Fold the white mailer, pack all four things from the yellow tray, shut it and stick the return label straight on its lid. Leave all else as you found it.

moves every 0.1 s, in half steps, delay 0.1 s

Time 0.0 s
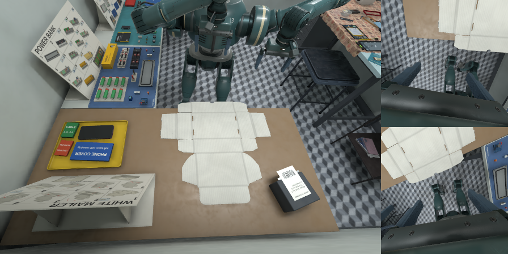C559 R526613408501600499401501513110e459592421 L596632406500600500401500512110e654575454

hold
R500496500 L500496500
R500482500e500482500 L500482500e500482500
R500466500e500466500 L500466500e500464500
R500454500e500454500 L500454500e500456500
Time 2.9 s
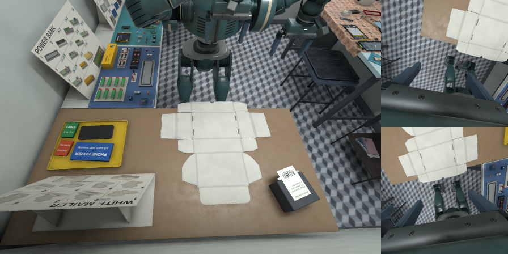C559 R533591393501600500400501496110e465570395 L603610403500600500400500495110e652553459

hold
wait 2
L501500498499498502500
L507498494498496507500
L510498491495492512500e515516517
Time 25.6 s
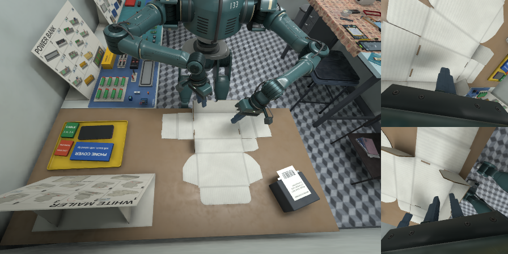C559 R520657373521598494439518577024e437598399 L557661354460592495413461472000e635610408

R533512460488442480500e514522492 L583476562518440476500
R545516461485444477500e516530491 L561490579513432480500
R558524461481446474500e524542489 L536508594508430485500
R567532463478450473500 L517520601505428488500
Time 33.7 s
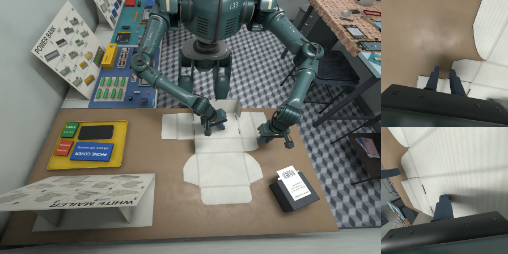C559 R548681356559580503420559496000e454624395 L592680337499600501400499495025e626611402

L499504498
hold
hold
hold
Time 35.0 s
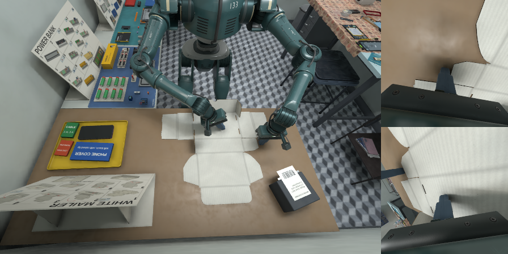C559 R548681356559580502420559496000e454624395 L592684337500600500400500495000e626613403

L477504498
L481494499
L489482499500500508500
L485472498500500515500
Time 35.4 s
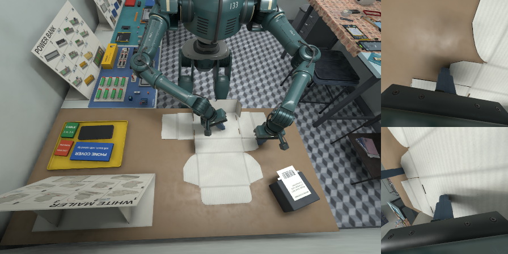C559 R548681356559580502420559496000e454624395 L590683337501600500400501494000e624613402

L481468497499500521500
L474466497499502525500
L468468496499502527500
L462470496498502530500
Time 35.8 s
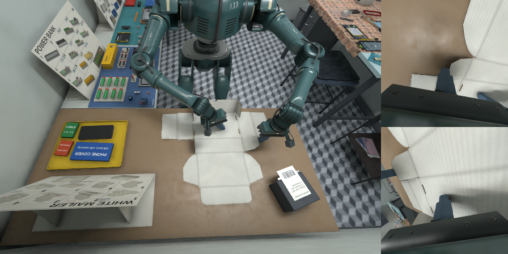C559 R548681355559581502420559496000e454624395 L588676337487599499401487494000e628611403

L451476497498500532500
L443484497500500531500
L439500498501500520500
L441510495500500508500
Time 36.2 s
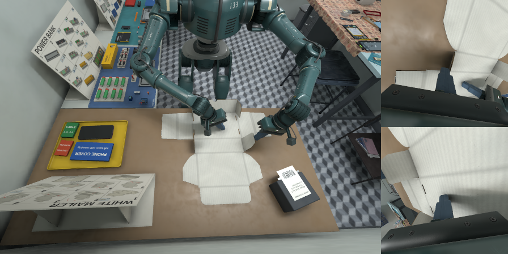C559 R548681355559580502420559496000e454624395 L578671336467594498406467495000e630612405

L445508496500500500500
L447514496500500494500
L451522495500500485500
L457528495501500479500
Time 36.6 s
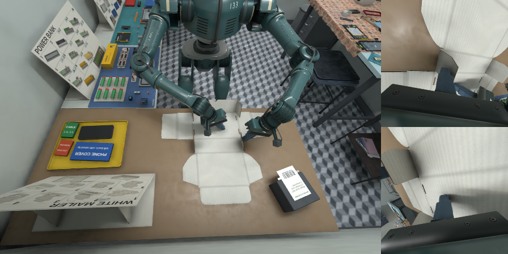C559 R548681355559580502420559496000e454624395 L566673336469595498405469495000e623614401

L464534497503500481500
L472536497502500485500
L481536499
L489532499
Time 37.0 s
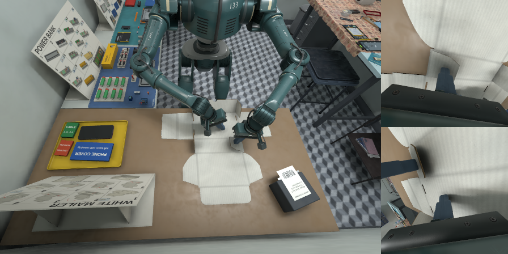C559 R548681355559580502420559496000e454624395 L559679335482598499402482495000e612614397

L495522497500500500500
L501506498
L516482498500500506500
L535454499500500515500
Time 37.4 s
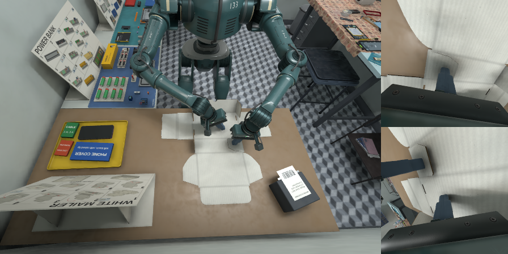C559 R548681355559580502420559496000e454624395 L559681335482598499402482495000e610616397

L556446499498500523500
L565458497498500523500
L563476479499500498500
L551486459500500471500
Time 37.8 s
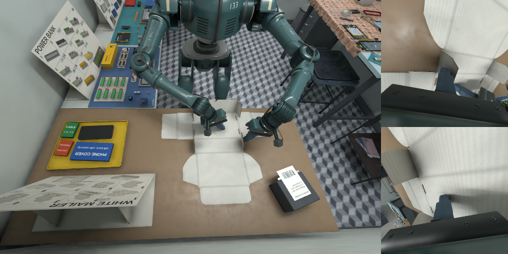C559 R548681355559581502420559496000e454624395 L571671335469595498405469495000e624614401

L528498443495500460500
L512510437488498462500
L485520454486498471500
L467524476489500482500
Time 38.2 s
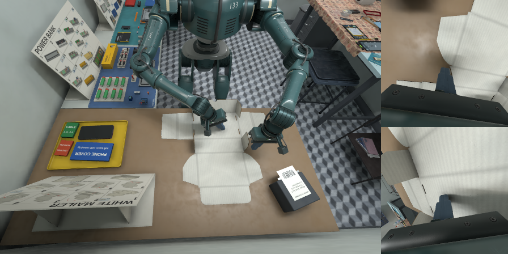C559 R548681355559580502420559496000e454624395 L576671324494600492400494495000e612609396

L472520489494500491500
hold
hold
hold
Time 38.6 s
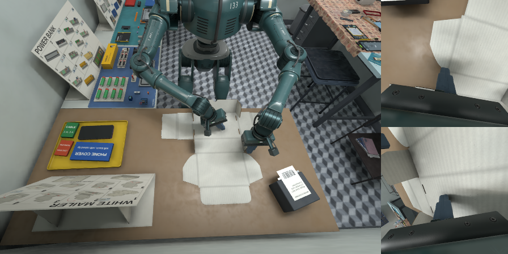C559 R548681355559580502420559496000e454624395 L571674322500599488400499495000e605610395

R502522501 L498502507
R502526501 L497500513500502500500
L498494515
L500486515500500500500
